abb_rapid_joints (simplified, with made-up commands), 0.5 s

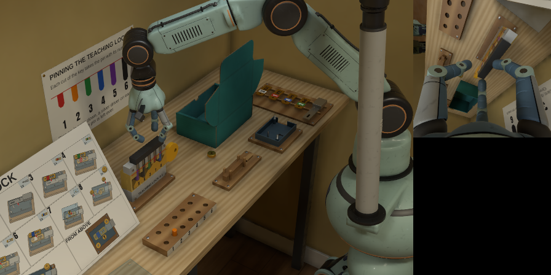R joints -38 34 71 -6 74 40, 453 340 194, -5 -7 -100, 100 -1 -5, 44, tips 0 -30 146, 26 15 147, -26 15 146. Torso joints 285. Base. Camera -421 1337 1101, 47 -67 -57, -82 -58 0
MoveAbsJ [-37.6,34.2,71.1,-5.9,73.9,40.2], v10, fine, tool0;
g_MoveTo 44.1;
Set_thumb [0.0,-30.0,146.1];
Set_index [26.3,15.4,146.8];
Set_middle [-25.5,15.0,146.3];
Set_torso [285.1];
Set_base [0.0,0.0,0.0];

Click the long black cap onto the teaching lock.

MoveAbsJ [-38.6,32.1,74.0,-5.9,73.7,41.2], v40, fine, tool0;
g_MoveTo 44.3;
Set_thumb [0.0,-30.0,145.9];
Set_index [25.8,15.3,146.7];
Set_middle [-25.7,14.8,145.9];
Set_base [0.0,-0.2,0.0];
